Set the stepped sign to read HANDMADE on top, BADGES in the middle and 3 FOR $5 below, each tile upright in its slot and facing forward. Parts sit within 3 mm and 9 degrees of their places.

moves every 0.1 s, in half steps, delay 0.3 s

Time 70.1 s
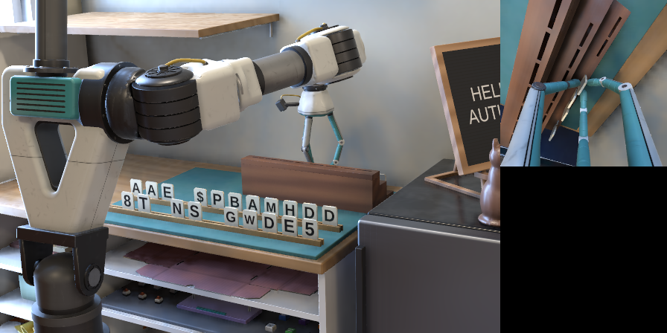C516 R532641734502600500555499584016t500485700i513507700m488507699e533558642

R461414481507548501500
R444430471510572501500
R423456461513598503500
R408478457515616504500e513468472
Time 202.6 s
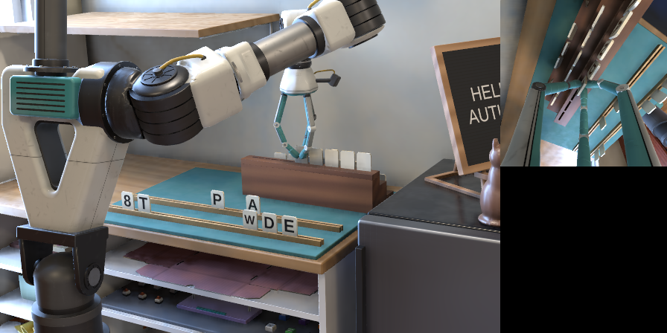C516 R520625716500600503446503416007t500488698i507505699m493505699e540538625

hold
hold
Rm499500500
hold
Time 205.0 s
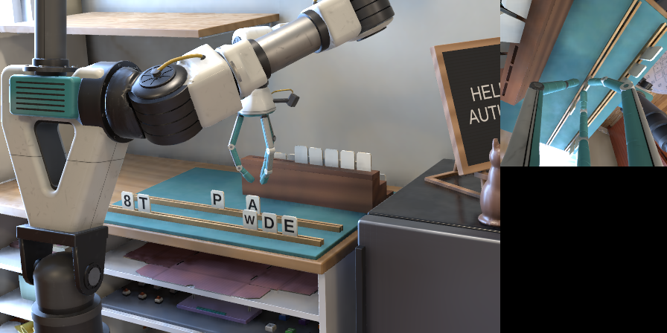C516 R495632691500600500448500415021t500483699i515508700m486508700e543535617

hold
hold
hold
R500514500
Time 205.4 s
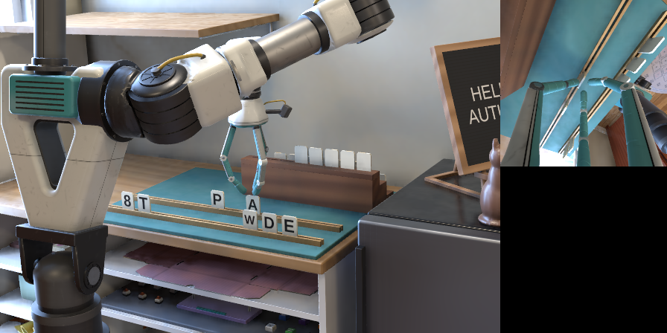C516 R492636687500600500448500414021t500483699i515508700m486508700e543536618

R500528500501500498500t500503500i497499500m503498500
R500540500t500505500i495498500m505497500
R500542500i495498500
R501534498t500505500i496497500m505497500
R501526498t500505500i496497500m505497500
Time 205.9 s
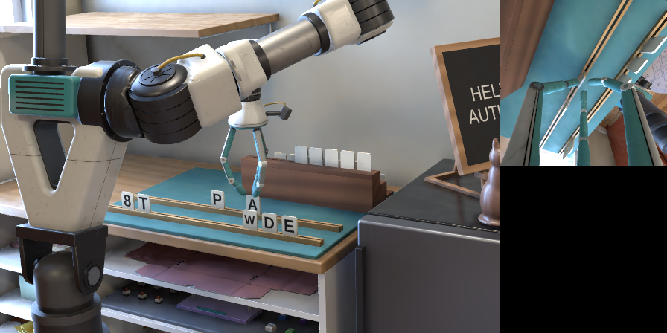C516 R491638688500600500448499414020t500483699i514508700m486508700e543537619

Rt500505500i496497500m505497500
Rt500499500i495497500m500499500
Rt500499500i495497500
Rt500504498i497498498m504497498
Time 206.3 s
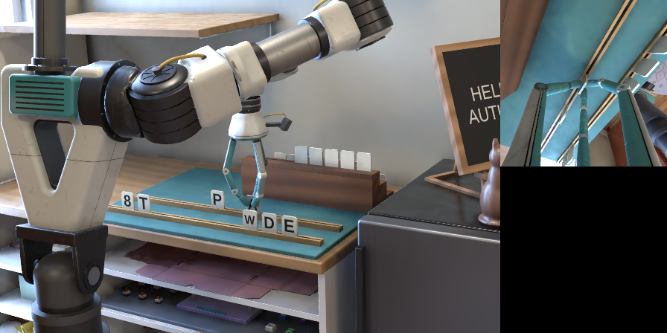C516 R492644688500600500448500414006t500490700i509505700m492505700e543539620

R501498498t500512497i490494495m513492495
R500492497t500517494i483490491m520488491
R501478498t500518493i480487489m521487489
R500462497500498500500
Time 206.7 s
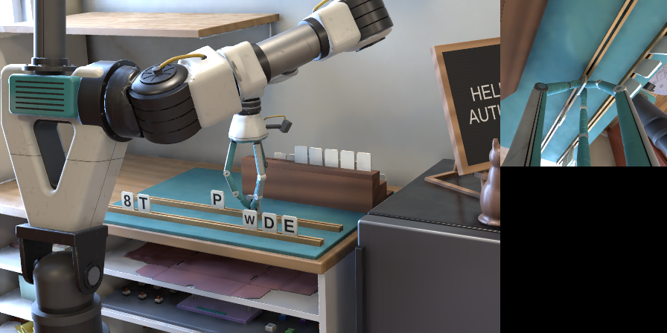C516 R492644688500600500448500414004t500489700i505503700m493504700e543539621

R503434500500492500500i481488490m520486489
R505408504500482500500m521487490e495466488
R510390513500462500500e492466491
R516386521500438500500e491472495
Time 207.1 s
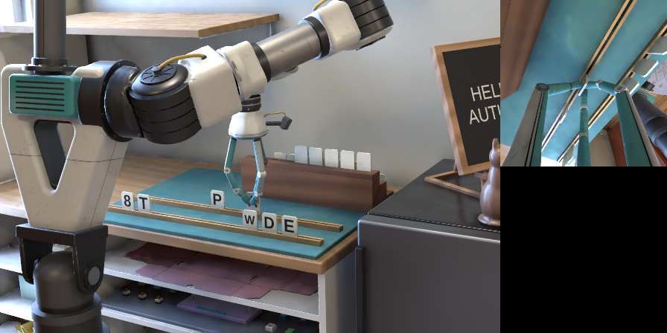C516 R492642688500600500449500414000t500492699i504504699m496504699e543538620

R523406535500408500500e489486509
R529434543500384500500
R533462551500366500500
R533484551500358500500
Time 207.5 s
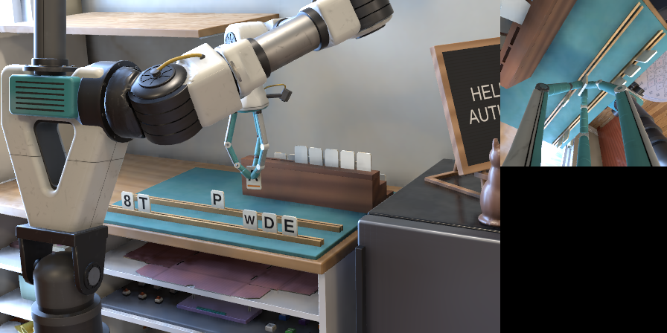C516 R493626690500600500465500406000t500492699i504504699m496504699e543533617

R534496552500354500500e492534543
R536500554500354500500e488532542
R536500554501354498500e485530545
R535500555501354498500e484534547
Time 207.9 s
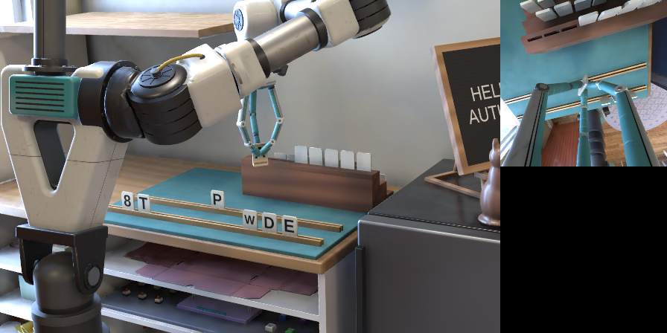C516 R498617698500600500532500405000t500492699i504504699m496504699e542534619

R536500554501352498500e483530546
R533500554500352500500e479532550
R536502554500354500500e477528549
R534500552500356500500e476528548
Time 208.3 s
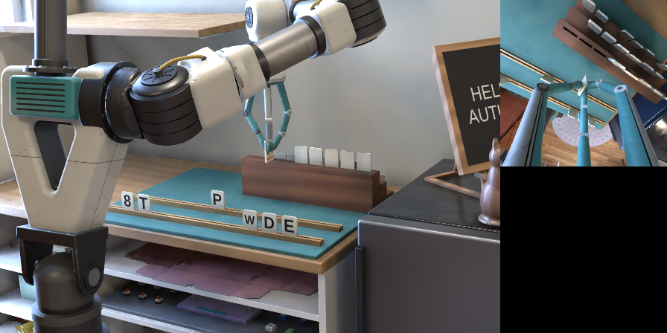C516 R503617707500600500591500459000t500492699i504504699m496504699e541538624

R531500547502370501500e476522545
R526500540502386501500e477522540
R520500530503416500500
R513502519501442498500
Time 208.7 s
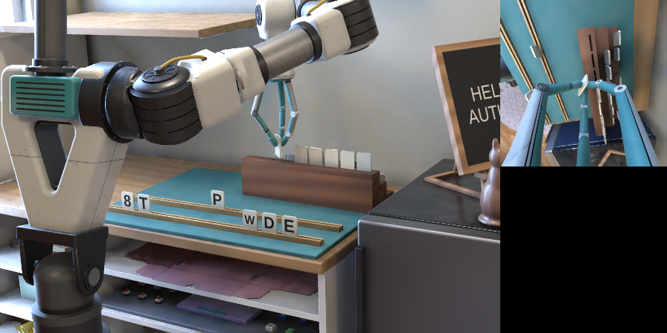C516 R509617717500600499592500538000t500492699i504504699m496504699e538542630

R509508508501468498500
R504512501
R503512500
hold
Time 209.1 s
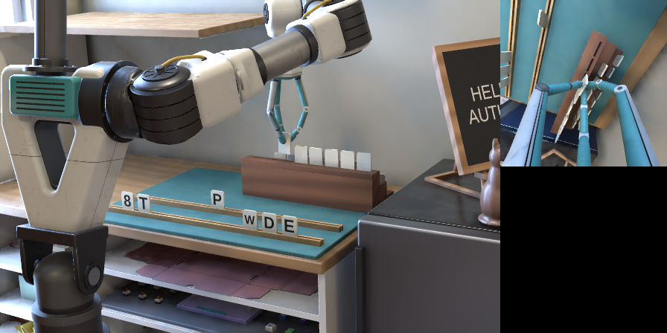C516 R512617723500600500560500580000t500492699i504504699m496504699e536544634

R500504497
hold
hold
R501500496
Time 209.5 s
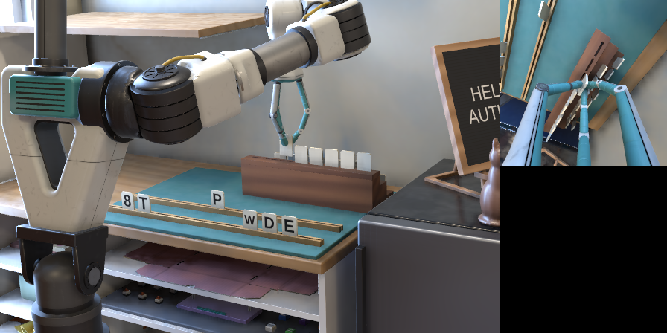C516 R513619724500600500554500584000t500492699i504504699m496504699e536545635

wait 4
R501502493498498499500
R501506490497498497500
R498510490
R498512493
R500514494
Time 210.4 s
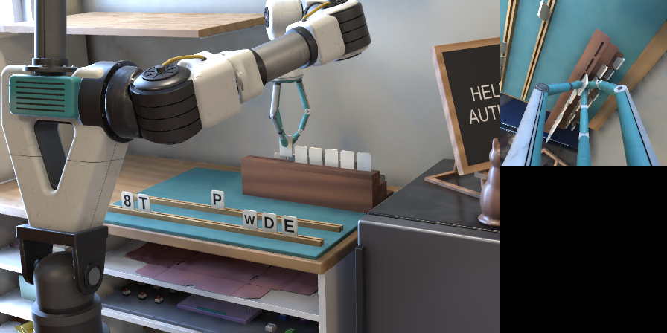C516 R513619723500600500554500584000t500492699i504504699m496504699e536545635

R501514496
R501516496
R501516496
R501516496
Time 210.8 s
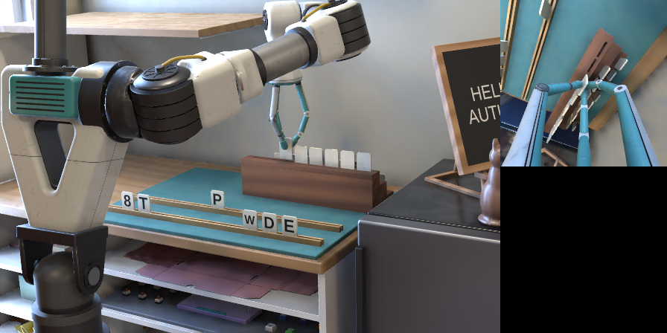C516 R513621723501600499554501584000t500492699i504504699m496504699e536546635

R501514496t500512495i486491493m516490492
Rt500504499i495497498m505497498
Rt500499500i501500500m499500500
Rt500499500i501500500m499501500
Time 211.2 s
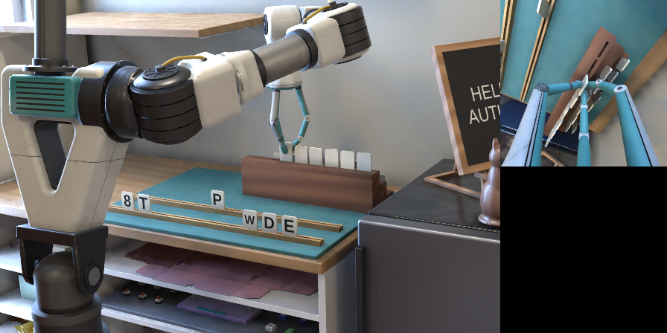C516 R513623722501600498554501584000t500492699i504504699m496504699e536547635

Rt500498500i501501500m499501500
Rt500498500i502501500m498501500
Rt500495500i506503500m495502500
Ri506502500m494502500
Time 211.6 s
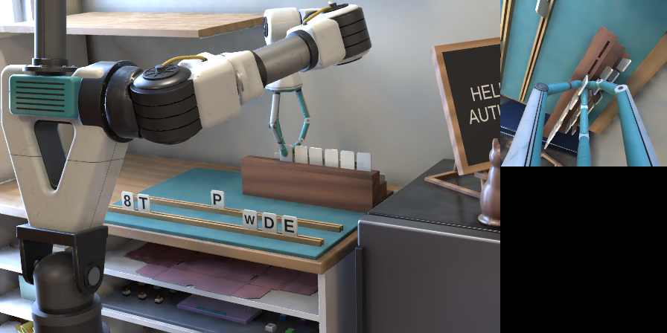C516 R513624722501600498554501584004t500490699i505505699m494505700e536548635

Rt500498500
hold
hold
hold
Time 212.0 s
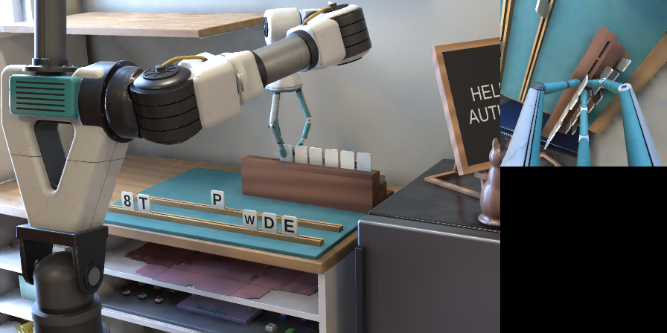C516 R513625722501600498554501584015t500485699i511507699m489507700e536548635

R501500498
R503498500
R503488500
R500476497t500498500i503501500m498501500
R499454492
R497442485t500498500
R496448468
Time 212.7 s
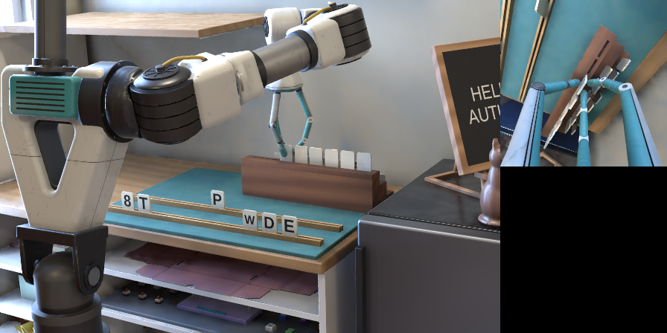C516 R513624723501600498554501584016t500485699i512507699m488508700e536548635

R491464445500498500500
R487482416
R482492391e541496433
R478500367e547496416
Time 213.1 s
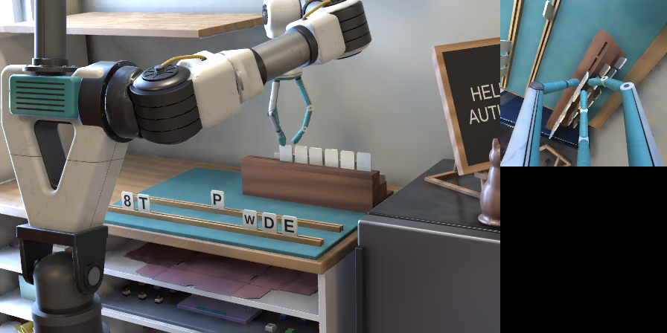C516 R513616721501600499554500584021t500483699i515509699m486509700e536544634

R474506350500498503500e551502399
R473524339e549512395
R473540336500498503500
R473566342
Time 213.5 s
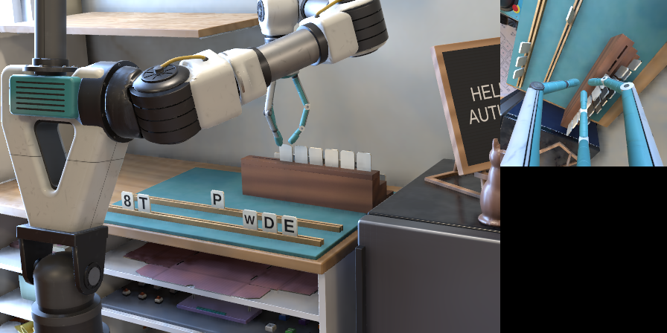C516 R510614706502600499553500585021t500483699i515509699m486509700e543542622

R474582350499498502500
R477588369
R480582390
R484564419e512530458
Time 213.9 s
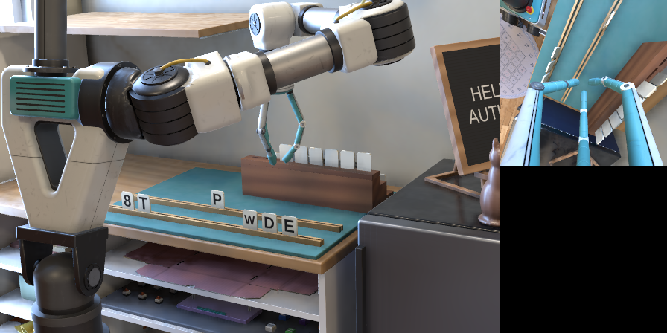C516 R506620681501600501552499585021t500483699i515509699m486509700e552545602

R489544444e506518474
R494524469
hold
R500506494
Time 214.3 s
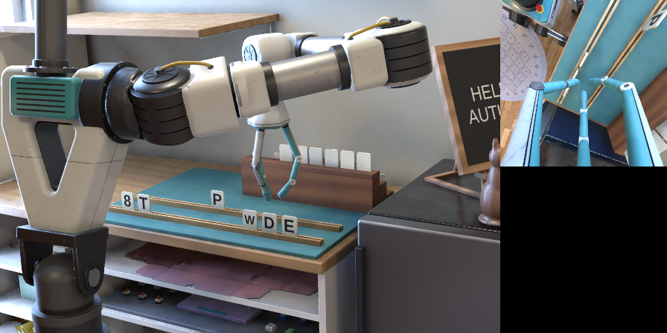C516 R502633662501600500552499586021t500483699i515509699m486509700e556552589

hold
R500502497502500501500
R500500497
hold
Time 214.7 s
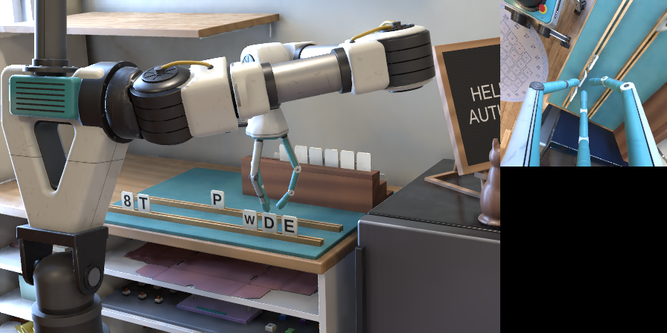C516 R502636658501600500552500586021t500483699i515509699m486509700e556553587

hold
R500514497
R497528497t500502500i498499500m503498500
R498540496t500505500i496498500m505497500
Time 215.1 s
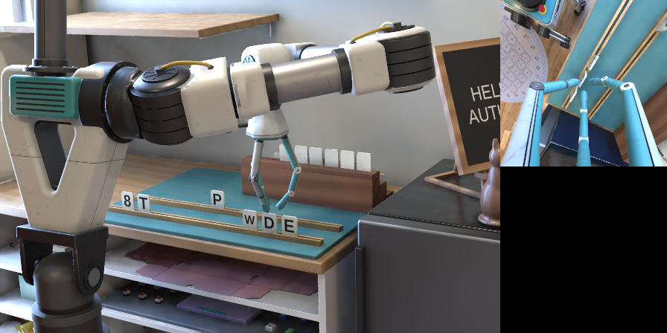C516 R502636658500600500552500586021t500483699i515509699m486509700e556553587

R498542496
R500536497t500505500i496498500m505497500
R500526497t500505500i496498500m505497500
Rt500505500i496498500m505497500
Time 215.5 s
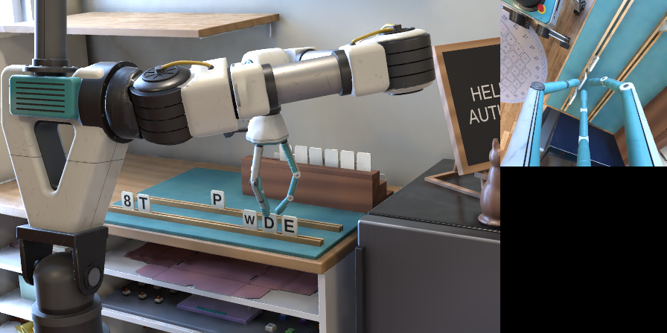C516 R501639658500600500552500586016t500485699i513508699m488507700e556554587

R500506497t500499500i496498500m500499500
Rt500499500i496497500
Ri496497500
R500498497i496497500
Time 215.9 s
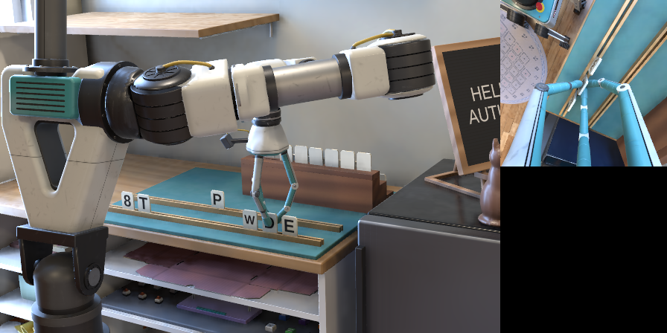C516 R501644658500600500552500586005t500491700i508505699m494505700e556556588

R500492497t500507498i494496497m508495497
R500478497t500513495i487492493m516491493
R501462498t500518492i481488489m522487489
R501434498500502500500t500516493e496472502
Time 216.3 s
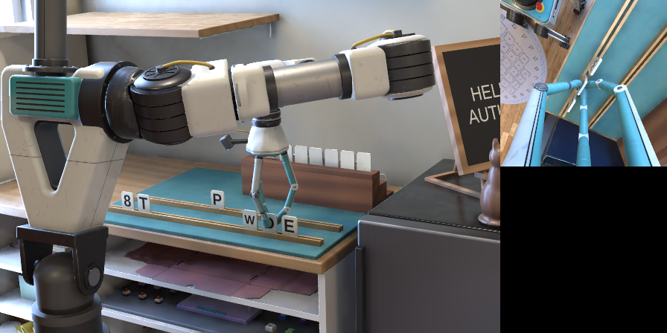C516 R501644658500600500552500586004t500489700i505504700m493504700e556556588

R502408504500508500500
R501384517500526500500t500515495i482488491
R500374534499548502500
R501374555499578502500
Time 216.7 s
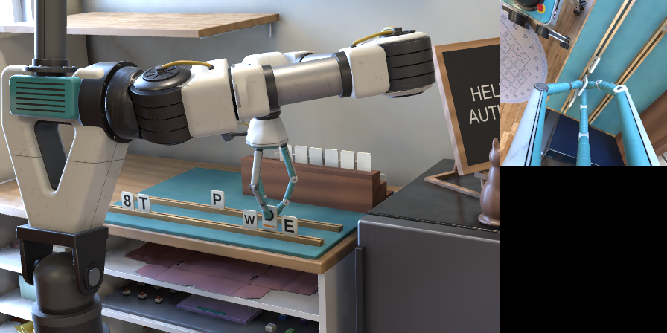C516 R501639658500600500552500586000t500492698i503503699m495503699e556555587

R502382575499604502500t500516494e473436569
R502406591500626500500e469436581
R503434599500638500500e465442585
R503464605501644498500e463456591
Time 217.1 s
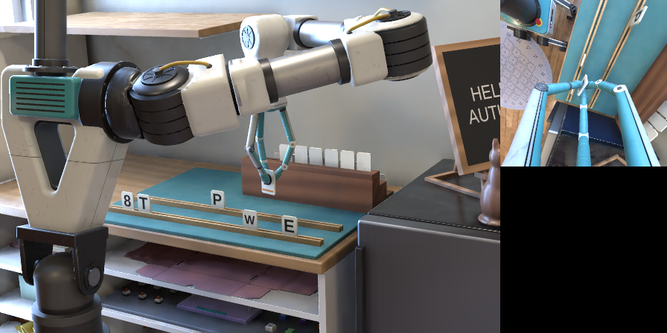C516 R502620663500600500570500572000t500491699i503503699m495503699e555547590

R505486606501646498500e461468593
R504496608501646498500e460474592
R503500605501646498500e457476589
R503500605501646498500e451480592
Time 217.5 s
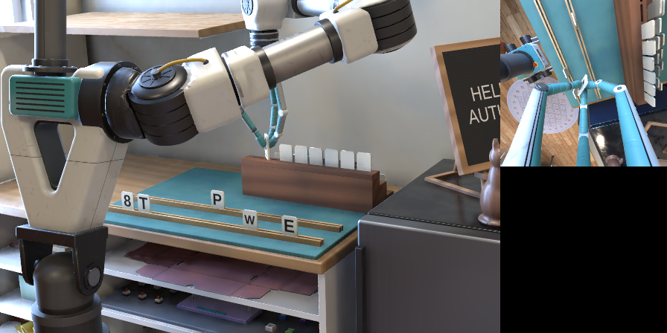C516 R502607679500600499600500507000t500491699i503503699m495503699e550537602

R505500606501646498500e448482590
R505500606501646498500
R503500605503646500500
R503502599504640498500
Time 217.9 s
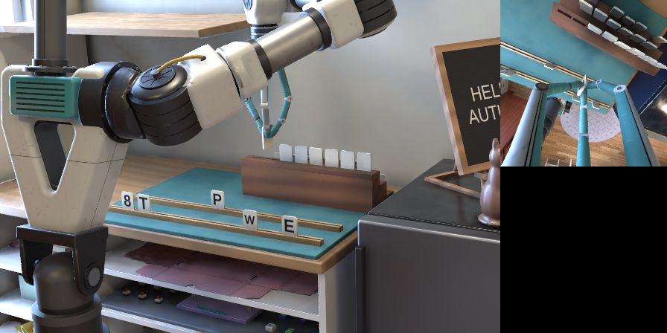C516 R502606696500600499573499432000t500491699i503503699m495503699e543532615

R504504592501630498500
R504514574501608498500
R502526557501582498500
R503548534503552500500e477524543
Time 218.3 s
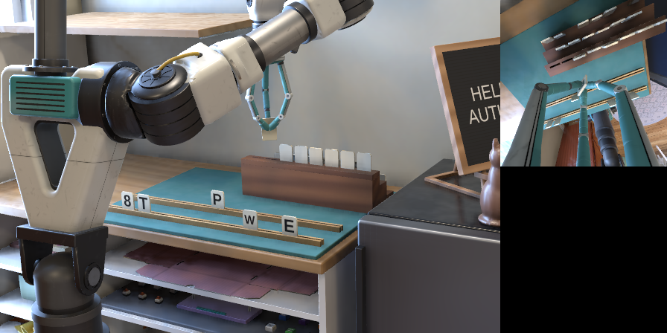C516 R503606714499600499501499400000t500491699i503503699m495503699e535530629

R501562517503528500500
R502558504
R501546498
R500526497
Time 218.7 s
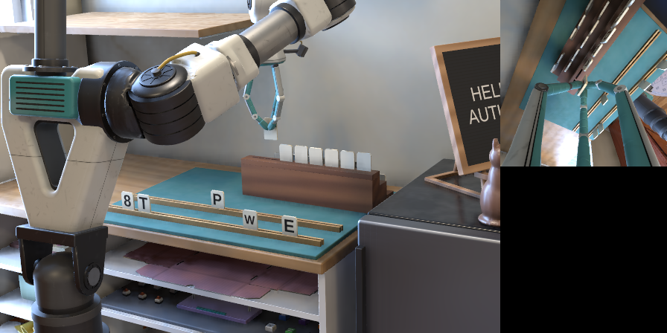C516 R503610725500600499451499413000t500491699i503503699m495503699e528532637

R500514497
hold
hold
hold
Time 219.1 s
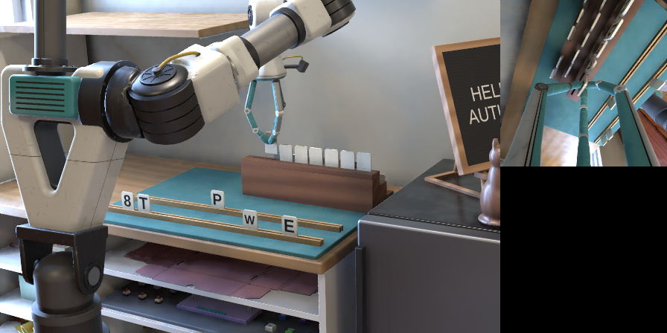C516 R503618726500600500446500416000t500491699i503503699m495503699e529534639

hold
R503502497
R504504498502498504500
R504508501
R503512500502498504500
R501514498
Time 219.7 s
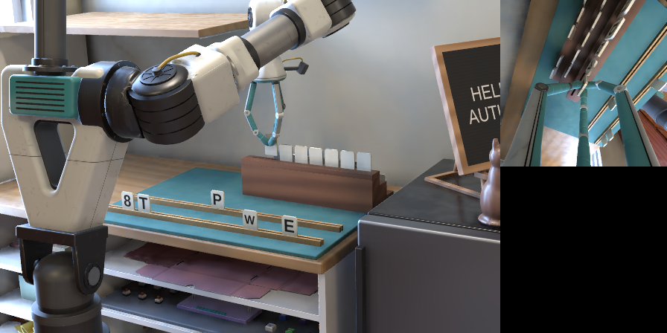C516 R503619726500600500446500416000t500491699i503503699m495503699e529535639

R500514497
R501514496
R501514496
R501516496
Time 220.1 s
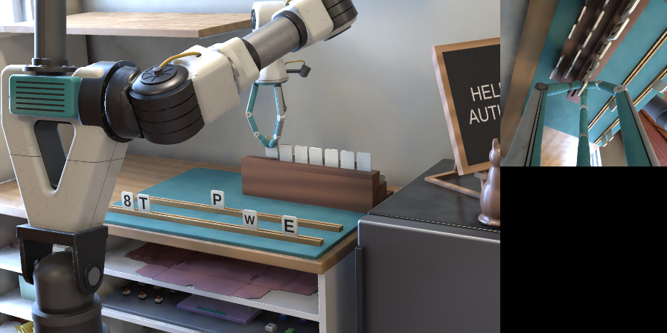C516 R504621727498600501447499415000t500491699i503503699m495503699e530536638

R500514497
R500512497t500508498i491494496m510494496
Rt500501500i500500501m500500501
R501504496t500499500i501500500m499500500
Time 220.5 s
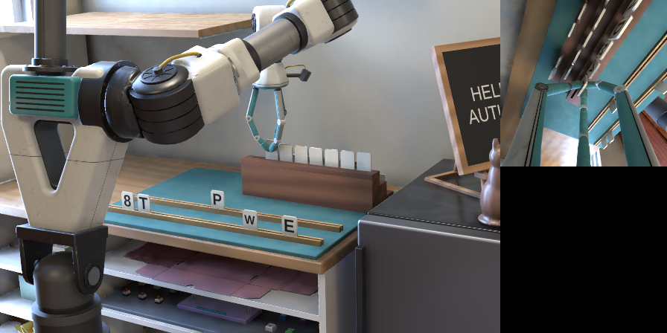C516 R504623727498600501447499415000t500491699i503503699m495503699e530537639

Rt500499500i501501500m499501500
Rt500498499i502500499m498500499
Rt500498499i502501499m498501499
Rt500496500i504502500m497501500
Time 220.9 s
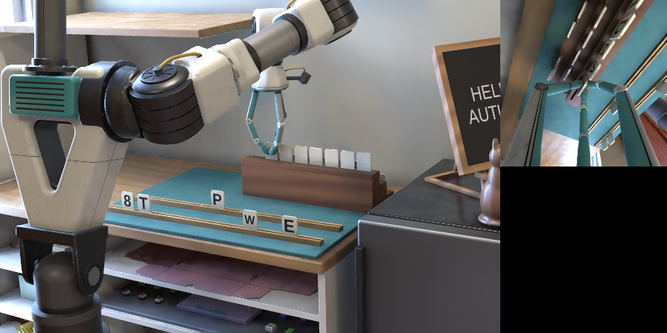C516 R504624727498600501447499415003t500490699i504504700m494504700e530538639

Rt500498500i503501500
Ri505502500m497502500
Rt500501500i504501500m497502500
Rt500500501i503501501
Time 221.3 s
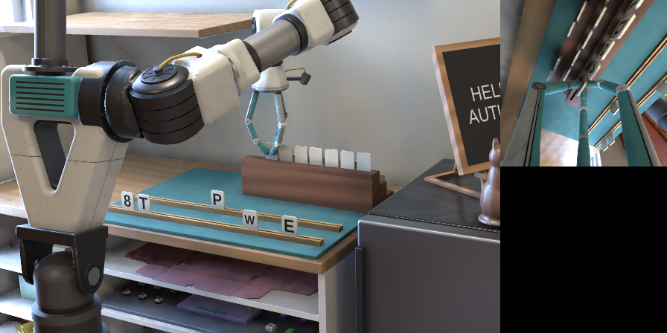C516 R504625727498600501447499415008t500487698i507505699m492505699e530538639

hold
hold
hold
hold
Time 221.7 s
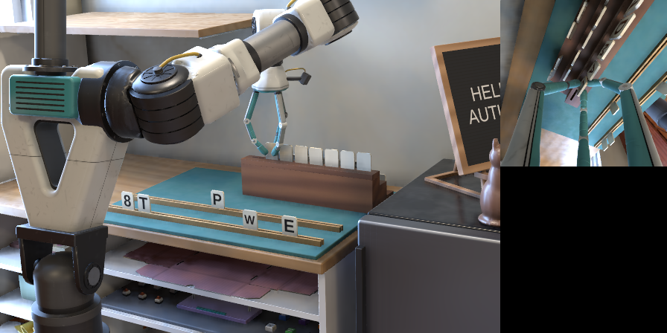C516 R504625727498600501447499415015t500486699i512507699m488507699e530538639

R500498494
R500486494
R500468494t500497500i502501500m498501500
R499442492
R501426483i502501500m498501500
R502432460498500499500
R506452434498500496500
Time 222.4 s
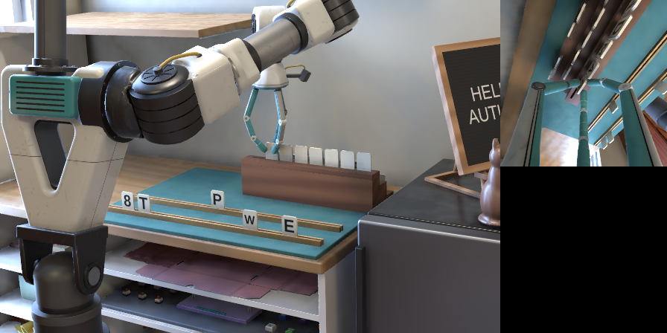C516 R504622727498600501447499415018t500484700i513508700m487508699e530537638

R508476397498500496500e532472440
R511490368497498495500
R513498341495498493500
R513504328495498493500
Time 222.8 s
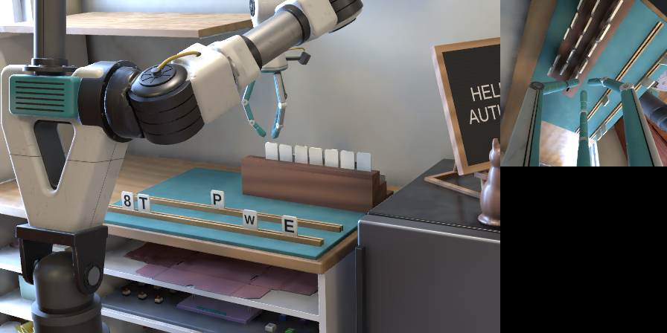C516 R504612720499600500447500415021t500483700i514508700m486508699e532532634

R514520321495500493500
R514540318494500495500e550516385
R514568318492500494500e547530388
R513590326492500494500e548558396
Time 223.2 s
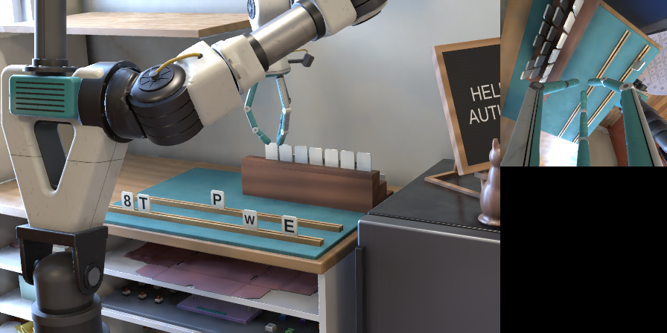C516 R506612696503600499448501415021t500483700i514508700m486508699e541527616

R511600344494500495500e542574413
R510598367495500496500
R507576401495500496500
R504554433
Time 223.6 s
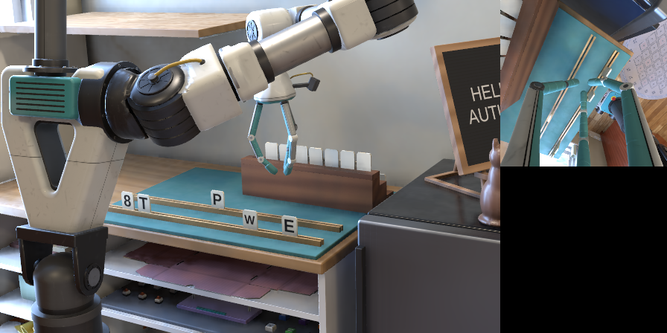C516 R509622667507600497448501415021t500483700i514508700m486508699e549532595

R502530463
hold
hold
hold
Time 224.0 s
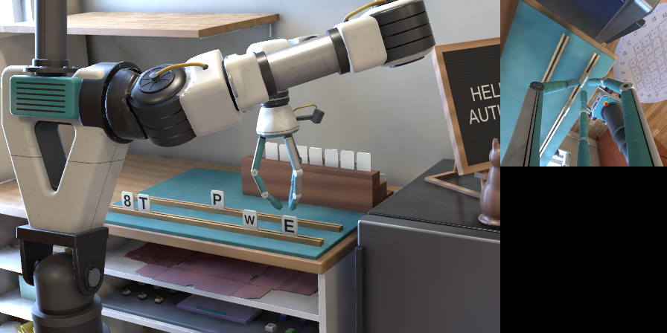C516 R510634651509600495448500414021t500483700i514508700m486508699e554542583

hold
R497516497e503512515
R497530497501498498500t500503500i497498500m502499500e506528518
R497542497t500505500i495497500m504498500
R500546497t500505500
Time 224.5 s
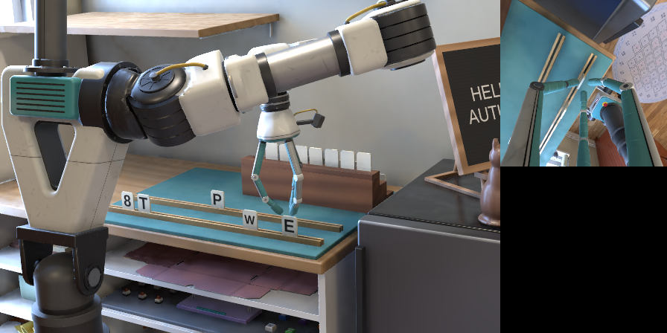C516 R510636650509599494448500415021t500483700i514508700m486508699e554543582

R501538498t500505500i495497500m504498500
R501528498t500505500i495497500m504498500
Rt500505500i495497500m504498500
Rt500500499i495497500m504497500
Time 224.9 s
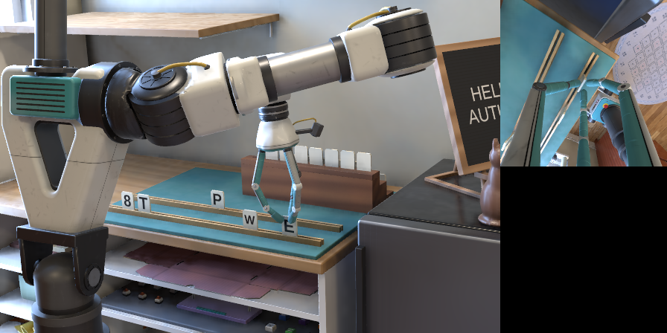C516 R510641650509599495449500414012t500487700i510506700m489507699e555547583

Rt500499499m504497500
Rt500506498i495496497m504497498
R500498497t500513496i488492493m511493494
R500492497t500519494i480488490m518490491
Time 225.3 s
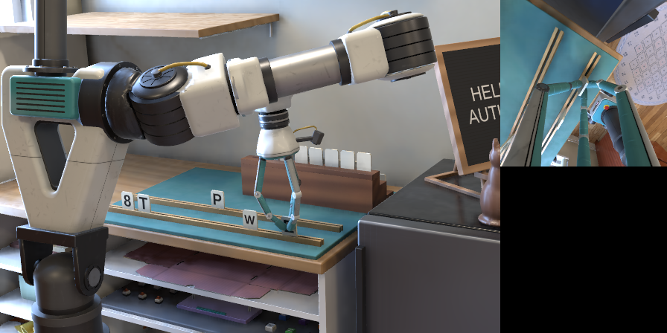C516 R510644650510599495449500414004t500490700i506505700m493505700e555548584

R500480497t500518493i480486489m519488490
R500462497
R497434500499494502500
R495406506499486502500i481487490
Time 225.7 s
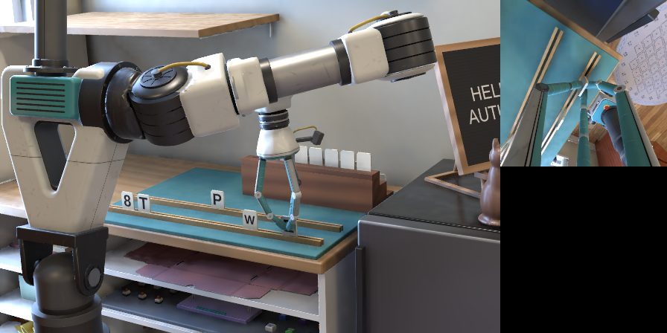C516 R510644650509599495449500414001t500492699i504504699m495504699e555548584

R487386518499464504500e488460511
R479380532498440506500e487454525
R467394548495410509500e484456550
R460420566495386512500e481460570
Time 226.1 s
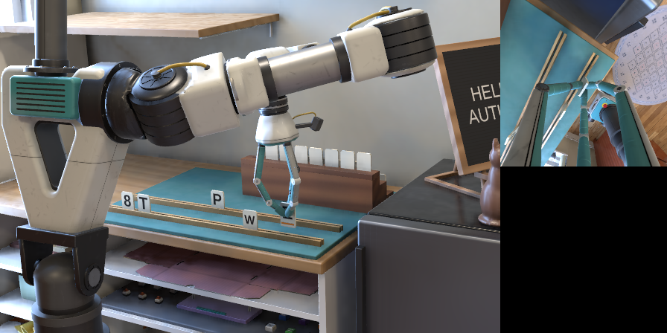C516 R510635651509599495451500413000t500492699i503504699m495504698e555546582

R457452582495368512500
R458476593498358512500
R461492603501354511500
R466498612502352510500e477512606
